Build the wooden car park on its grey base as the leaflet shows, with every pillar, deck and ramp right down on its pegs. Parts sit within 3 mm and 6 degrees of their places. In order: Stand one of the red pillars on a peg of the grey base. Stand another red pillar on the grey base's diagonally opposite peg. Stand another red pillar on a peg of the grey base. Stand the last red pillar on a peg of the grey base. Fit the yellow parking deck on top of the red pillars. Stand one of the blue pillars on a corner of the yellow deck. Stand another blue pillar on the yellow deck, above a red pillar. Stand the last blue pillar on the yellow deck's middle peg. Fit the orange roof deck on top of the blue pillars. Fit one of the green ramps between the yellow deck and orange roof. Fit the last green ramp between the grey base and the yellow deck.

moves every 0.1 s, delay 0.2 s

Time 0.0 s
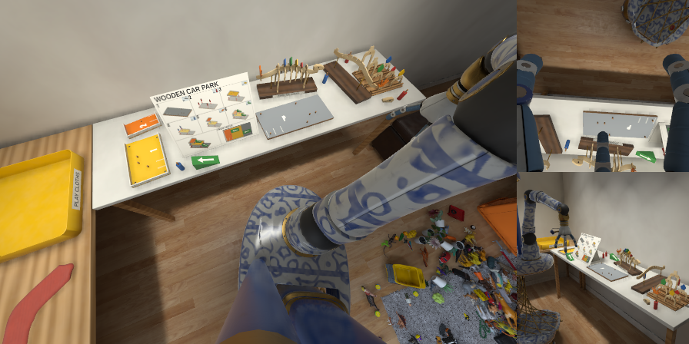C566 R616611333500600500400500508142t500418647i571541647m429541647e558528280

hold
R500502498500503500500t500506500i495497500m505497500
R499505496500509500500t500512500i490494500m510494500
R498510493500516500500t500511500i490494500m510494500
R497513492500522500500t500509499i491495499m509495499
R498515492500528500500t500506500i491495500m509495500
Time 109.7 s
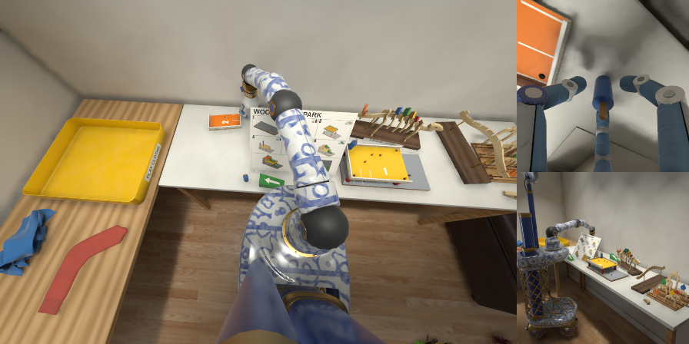C566 R489684417500600500600500501046t500469646i527516647m473515647e516596345

hold
Rt500502500i497498500m503499500
Rt500508500i492496500m507496500
Rt500512500i489494500m511494500
Rt500512500i489494500m511494500
Rt500509500i492495500
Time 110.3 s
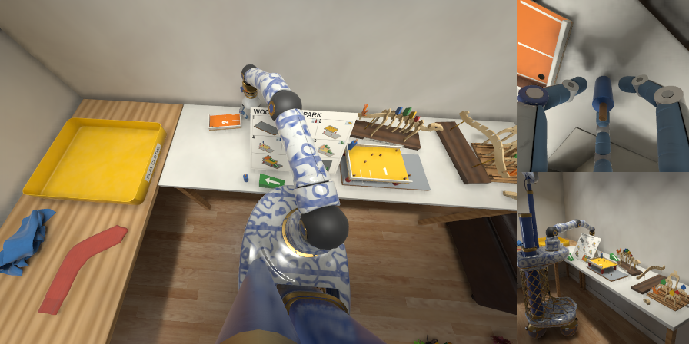C566 R489684417500600500600500501041t500472646i525514647m476514647e516596345

Rt500508497i489494495m510494495
Rt500517491i477487485m523487485
Rt500526482i467481472m533480472
R500498500t500527482i466480471m534480471
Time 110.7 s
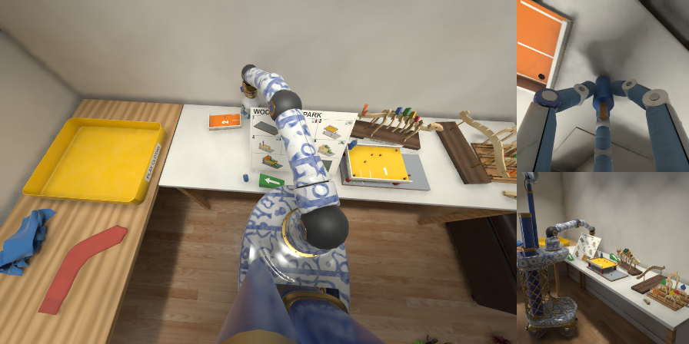C566 R489684417500600500600500501020t500483647i516509647m484509647e516596345

R500490500i467481472m533481472
R500480500
R501468500
R501458500
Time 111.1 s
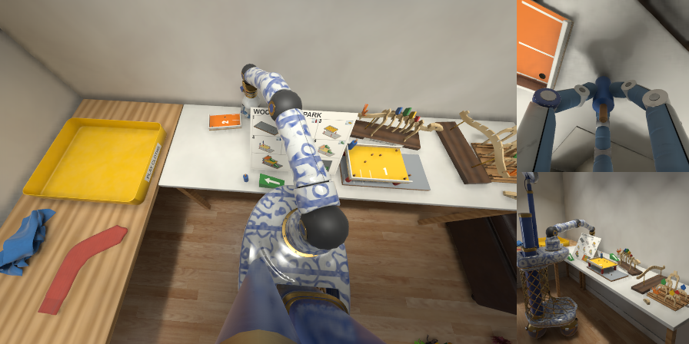C566 R489683417500600500600500501017t500484645i514509646m485509646e516595345

R500450500
R500446500499501500500
R500443500
R500443500500501500500
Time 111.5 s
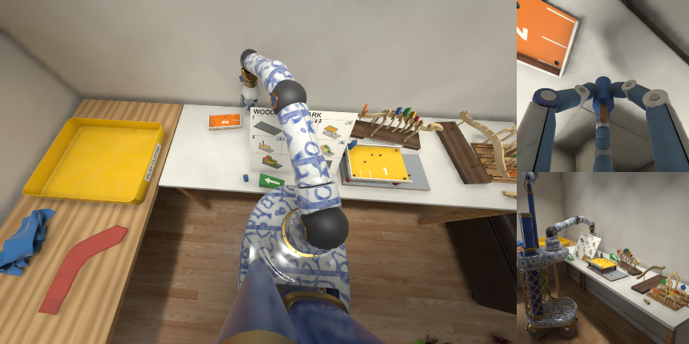C566 R489666417500600501600500501017t500484645i514509646m485509646e516585343

R502442499500501500500
R505443496
R512447491499501500500
R520452484e518463486
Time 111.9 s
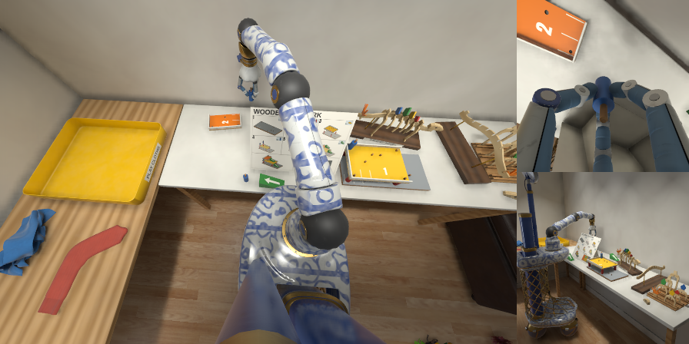C566 R489643417500600501600500500017t500484645i514509646m485509646e516578340

R530461477500502500500e528451477
R537470471e532447470
R542480466
R543487465499501500500
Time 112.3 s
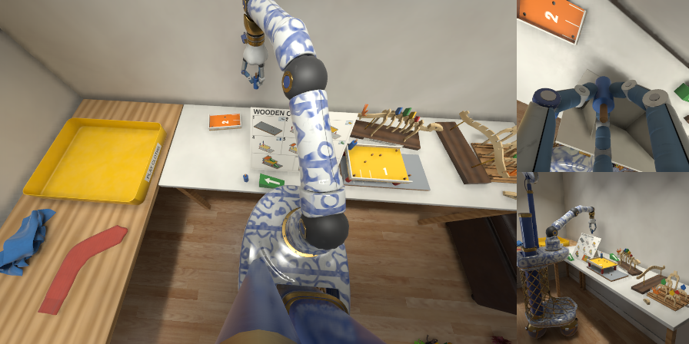C566 R497623411500600501600500498017t500484645i514509646m485509646e523562334

R545491465499502500500
R545492465
R545493465499501499500
R545493465499502499500
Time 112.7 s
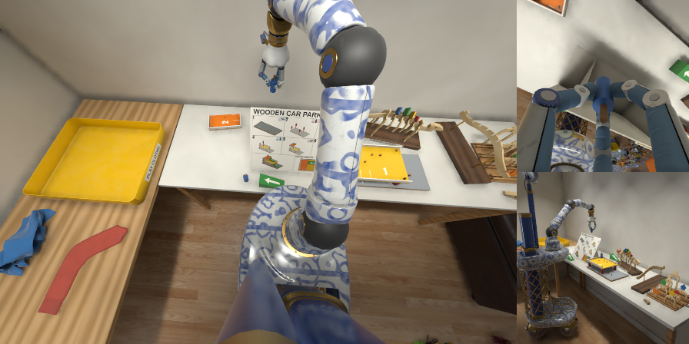C566 R514616397500600501600501496017t500484645i514509646m486509646e535544318

R545492465
R545492465499501500500
R545492465499501500500
R545493466499502500500
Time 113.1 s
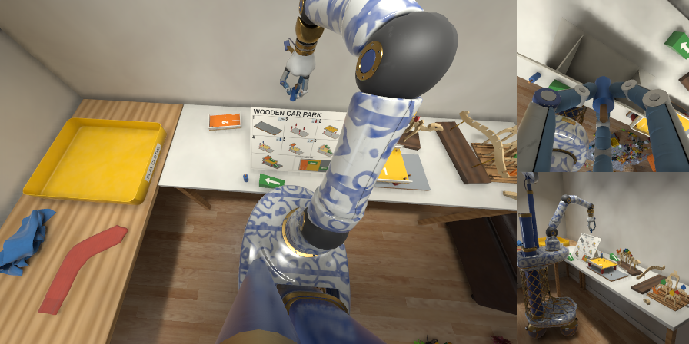C566 R533614382500600501600500494017t500484645i514509646m485509646e541533303

R545492466
R545492465
R545492465499501499500
R544493465499502499500
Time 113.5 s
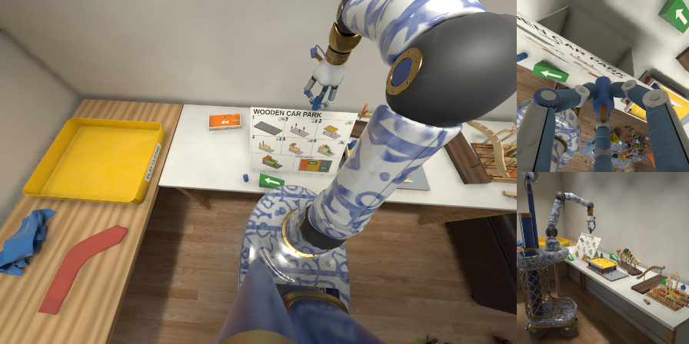C566 R551611367500600501600501492017t500484645i514509646m486509646e543528289

R545493465500502500500
R545492465500502500500
R545492466
R545493466499501499500
